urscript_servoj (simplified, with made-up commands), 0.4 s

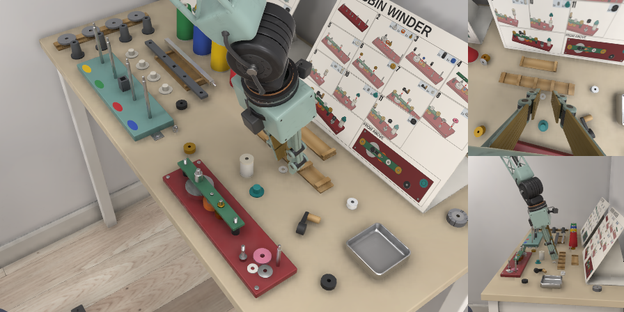R joints 26 42 101 31 27 -54, 845 -303 874, 31 11 -95, 6 -99 -10, 32. Torso joints 57. Camera 358 -846 1602, 39 59 -71, 83 -56 -1
servoj([0.4471, 0.7298, 1.7584, 0.5351, 0.4736, -0.9508])
rq_move(209)
set_torso([0.057])

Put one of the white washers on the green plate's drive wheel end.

servoj([0.3879, 0.8026, 1.5465, 0.1350, 0.8102, -0.5237])
rq_move(215)
